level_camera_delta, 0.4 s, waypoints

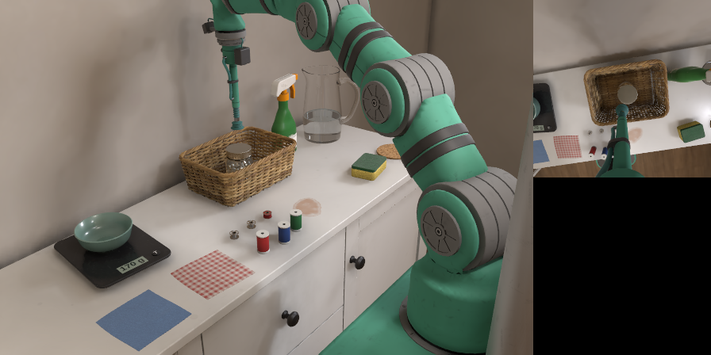R -91 498 1267, 0 100 -1, 66 0 75, 40. Camera 665, -2 45 89, 100 4 0

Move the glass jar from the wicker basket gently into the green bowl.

R498528535501500500500
